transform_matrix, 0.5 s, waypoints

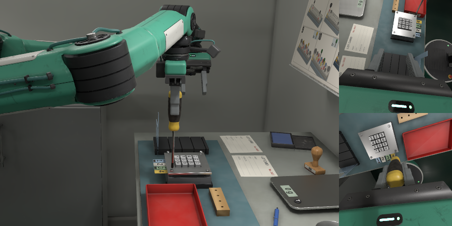R 604 -37 223, 2 -1 -100, -9 -100 1, 29. L 689 222 196, -1 -70 -71, -100 1 0, 52. Base. Camera 485 -1105 559, 10 95 -31, 100 -9 3
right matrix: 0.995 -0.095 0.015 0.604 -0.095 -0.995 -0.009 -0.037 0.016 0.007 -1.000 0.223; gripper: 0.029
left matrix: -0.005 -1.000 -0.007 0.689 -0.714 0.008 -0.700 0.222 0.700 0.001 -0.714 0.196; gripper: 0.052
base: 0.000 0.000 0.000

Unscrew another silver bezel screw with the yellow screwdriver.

right matrix: 0.335 -0.942 -0.002 0.603 -0.942 -0.335 -0.019 -0.037 0.017 0.008 -1.000 0.224; gripper: 0.019
left matrix: -0.006 -1.000 -0.006 0.689 -0.715 0.008 -0.700 0.222 0.700 0.000 -0.715 0.196
